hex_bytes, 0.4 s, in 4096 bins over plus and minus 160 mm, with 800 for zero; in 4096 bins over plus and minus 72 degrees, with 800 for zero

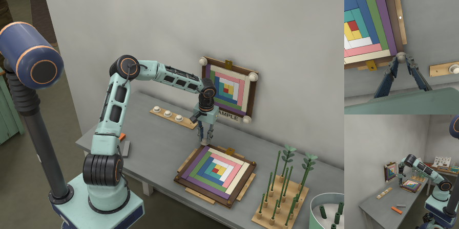R 115 1146 1172, 0 100 1, -88 0 48, 25. Base. Camera 1205, -2 65 76, 100 3 0

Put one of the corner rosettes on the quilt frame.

7ED7F57DA7FF80125DBA5800800800
